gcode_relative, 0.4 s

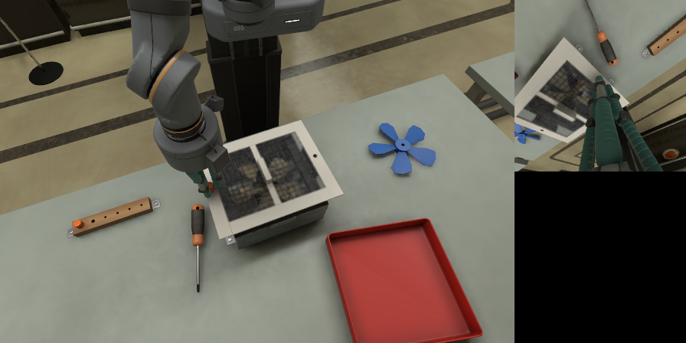R 508 -142 145, 0 0 -100, 20 -98 0, 17. Base. Camera 807 -63 687, -50 4 -86, 15 99 -4

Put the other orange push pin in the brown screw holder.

G91 G1 X-1.5 Y-17.4 Z42.3 A0.0 B0.0 C0.0 S7.3
